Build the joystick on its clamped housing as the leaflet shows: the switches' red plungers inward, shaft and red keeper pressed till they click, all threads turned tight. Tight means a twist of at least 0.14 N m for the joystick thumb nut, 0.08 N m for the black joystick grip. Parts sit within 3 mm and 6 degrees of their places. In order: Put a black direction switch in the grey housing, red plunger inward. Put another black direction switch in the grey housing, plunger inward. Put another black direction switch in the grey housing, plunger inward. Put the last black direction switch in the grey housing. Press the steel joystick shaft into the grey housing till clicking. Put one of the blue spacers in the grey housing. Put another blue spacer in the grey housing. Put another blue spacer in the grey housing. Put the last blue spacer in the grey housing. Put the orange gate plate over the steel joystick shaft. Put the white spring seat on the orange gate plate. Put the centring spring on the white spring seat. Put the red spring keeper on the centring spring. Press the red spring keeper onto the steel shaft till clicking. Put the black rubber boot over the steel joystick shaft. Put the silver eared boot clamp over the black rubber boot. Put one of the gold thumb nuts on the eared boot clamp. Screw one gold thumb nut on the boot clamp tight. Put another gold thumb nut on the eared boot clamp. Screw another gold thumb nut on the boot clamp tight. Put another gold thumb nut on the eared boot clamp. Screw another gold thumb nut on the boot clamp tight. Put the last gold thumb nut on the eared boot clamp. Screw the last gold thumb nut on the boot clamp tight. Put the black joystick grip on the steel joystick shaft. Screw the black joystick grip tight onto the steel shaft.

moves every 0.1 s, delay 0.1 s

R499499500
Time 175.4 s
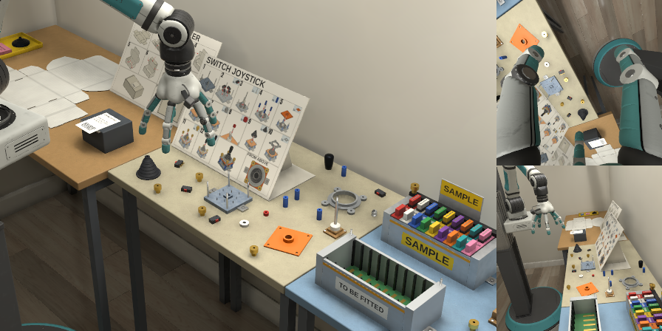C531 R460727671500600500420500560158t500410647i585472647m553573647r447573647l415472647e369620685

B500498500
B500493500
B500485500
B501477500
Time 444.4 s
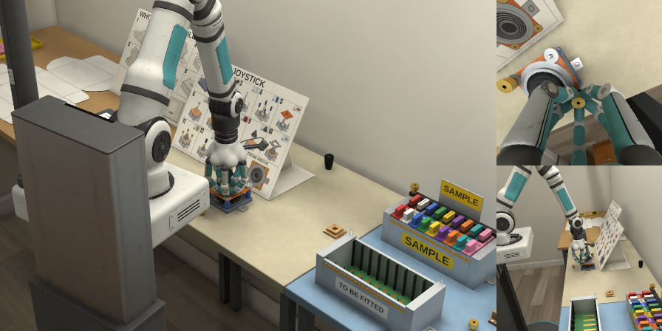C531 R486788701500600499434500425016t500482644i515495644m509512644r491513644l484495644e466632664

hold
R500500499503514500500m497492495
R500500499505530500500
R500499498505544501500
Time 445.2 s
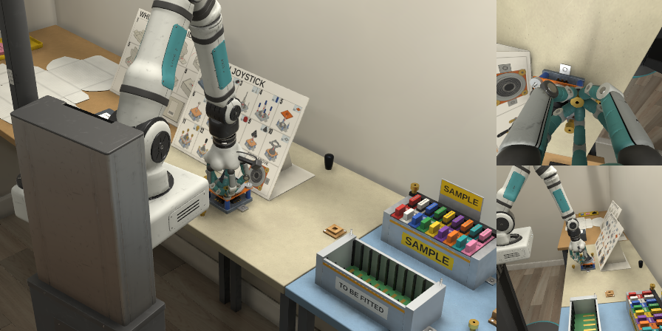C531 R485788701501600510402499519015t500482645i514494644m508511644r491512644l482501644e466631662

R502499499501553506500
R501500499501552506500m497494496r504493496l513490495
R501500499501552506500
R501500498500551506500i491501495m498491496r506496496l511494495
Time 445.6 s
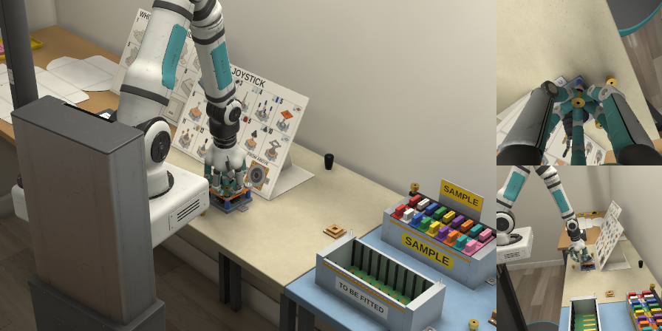C531 R485788702501599511445491583016t500482645i515498644m507513644r491512644l483497645e467631662

R501500497500551506500
R500500497500552506500
R500500497500552506500i489500494m498491495
R500499497500551506500
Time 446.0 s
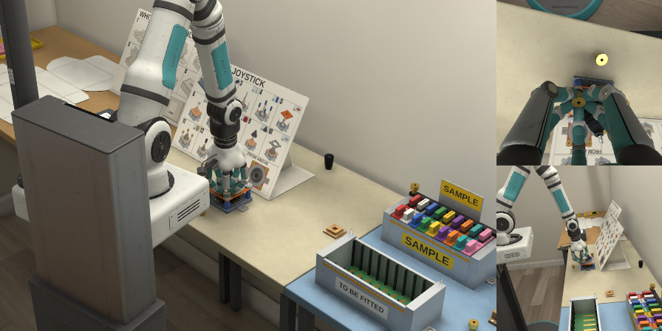C531 R486788702501599511511489599016t500482645i516498645m508513645r490511644l484496644e467631662

R499500497500551506500
R499500497500551506500t500507496i488500494r505497497
R499500497500552506500m494495496
R499500497500552507500i488499494m492497496
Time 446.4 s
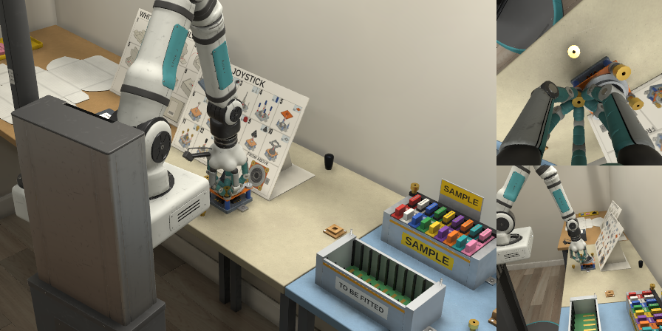C531 R486788702501599511584493554016t500483645i516497645m511510644r491512644l484496644e467631662

R499499497500551506500
R498499497500551506500
R498499498500552506500
R498499498500552506500i487499493m492496495r506498497l510493496
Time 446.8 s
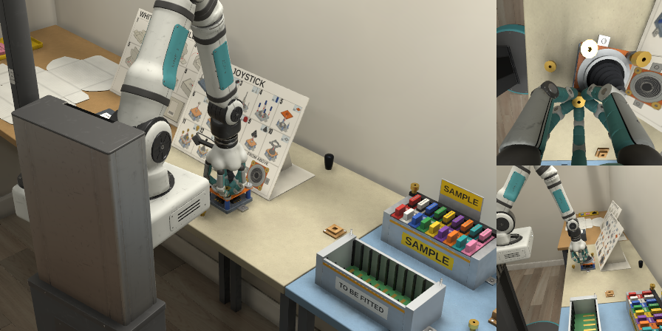C531 R486788701501599510598502479016t500482645i516497645m511511644r491512643l484496644e467631662

R498499498501551506500i488499494m492497496
R498500499501551506500i487499493m491497496
R498499499500551506500
R499499499500551505500
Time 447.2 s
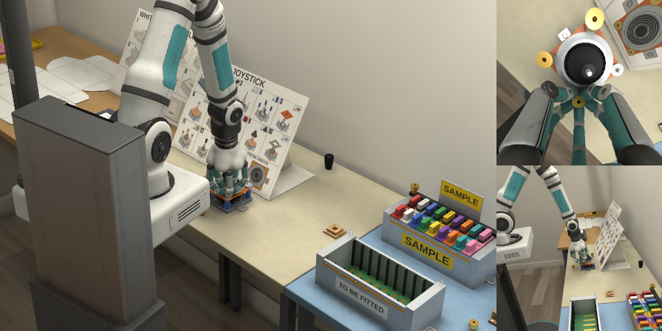C531 R486788701500599511554509416015t500482645i516497645m510511644r491512643l484496644e467631662

R499499499500551505500i486498492r506498498
R499499500501551506500
R499499500501551506500
R500499501500545505500t500506497i490502495m494494496r503494497l508504496
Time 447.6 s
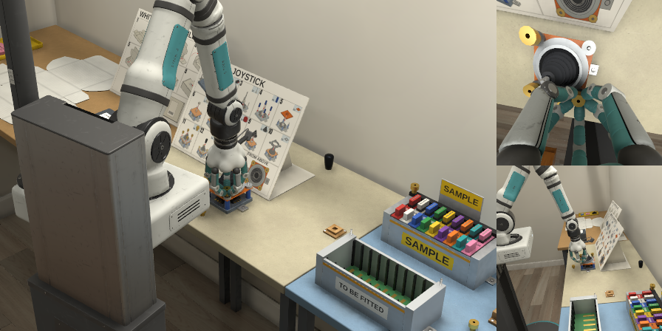C531 R486788701500599511479511403015t500482645i515496644m509511644r492512643l484494644e467631662

R500499500499536504500
R500499500500522502500
Rm495495496r505494496l510501495
R500499500
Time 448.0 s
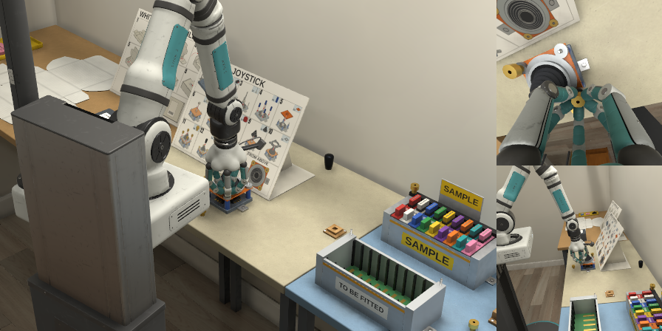C531 R486788701500599510446509416015t500482645i515497644m510510644r491512644l484496645e467631662

hold
Ri492500496m495496496r505495496l509500495
R500498500500497500500t500502499i497500499m498498499r502498499l504500498
R500496500500494499500t500499500i501500500m500500501r499500500l499500500
R500495499501484498500m500501500
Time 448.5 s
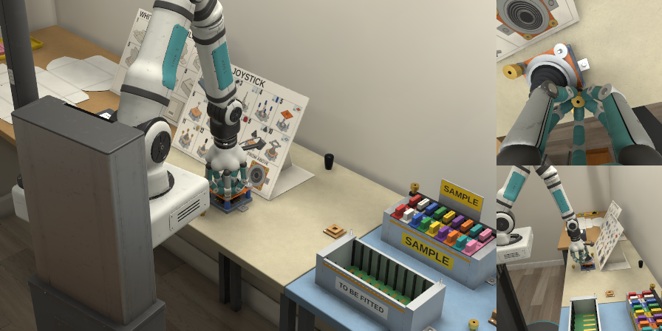C531 R486788701500600510449509415016t500481645i516497645m510511644r491512644l483495645e466631662

R500494499501472497500t500499500r500501500l499500500
R500495498500461496500t500499500i500499499m500500499r500501499l499500500
R500498498500453495500t500498500i501499499m501501499r500502499l498499500
R500499499500450495500i501498500
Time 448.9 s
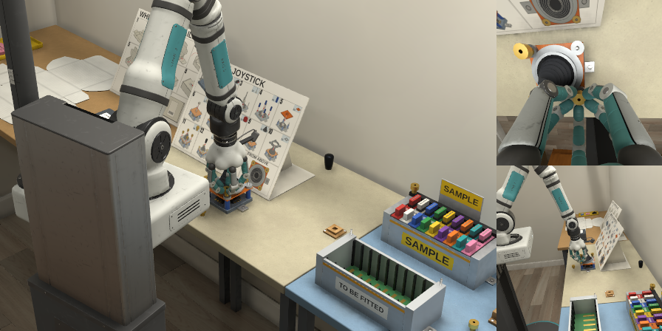C531 R486786701501599511494511401019t500480645i518497645m511513644r490513644l482495645e466630660

R500499499500450495500i501499500r499501500
R500499499500450495500m501500500
R500499498500450495500t500499501i503498501m502503502r498503502l498499501
R500499498500450495500t500498501m502504502r498504502l497499501
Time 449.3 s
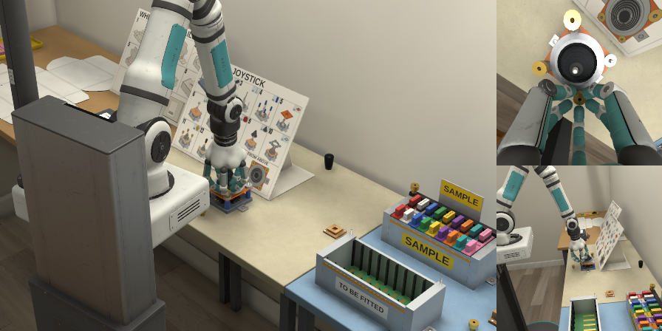C531 R486786701500599511565508424022t500479645i519496645m512513644r489514643l481495645e466630660

R500500498500450494500
R500500499500449494500i502498501m501503501r498503501l498499501
R500499499500449495500t500499500
R500499499500450495500i502498501m501502501r499501501l499499501
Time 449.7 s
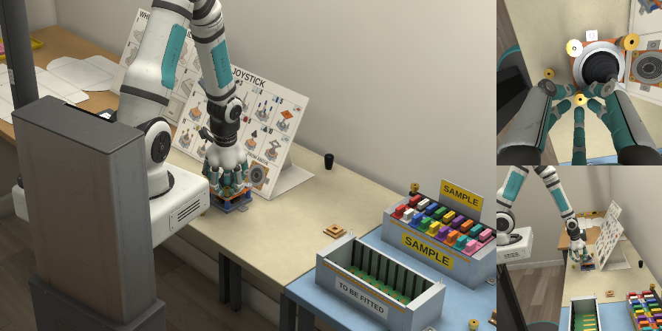C531 R486786701500599511600500491029t500477646i521494646m513517646r487518645l478494646e466630660

R500499499500450495500r499501501
R500499499500450494500
R501499498500450494500m500501500
R500499498500450495500
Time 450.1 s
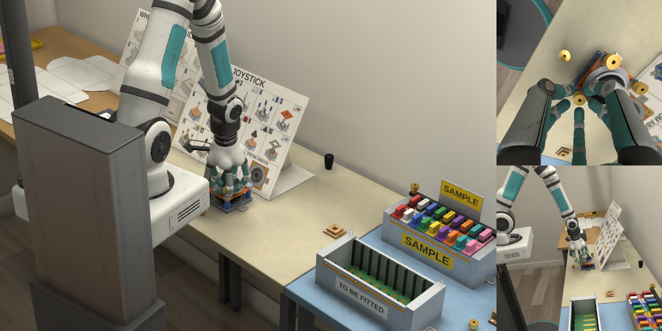C531 R486786701501599511578493562031t500476646i522493646m514519646r486519646l477493647e466630660

R500499499499449495500m502501501
R500500499499449494500m504501501
R500500499500450494500m501501501
R500499499500450495500
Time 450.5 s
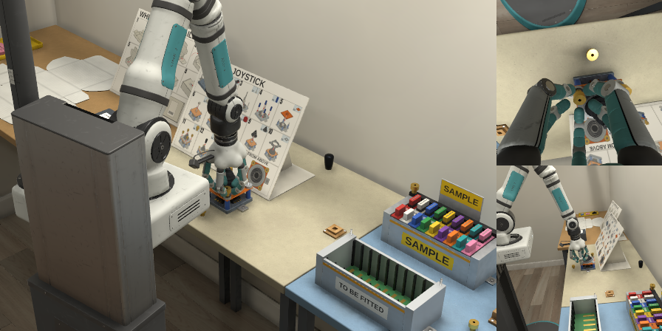C531 R486786701501599510512490599032t500476646i523493646m514520646r486519646l477493647e466630660

R500499498500450495500
R500499498500450495500
R500499499500450495500
R500500499500449495500r501503501
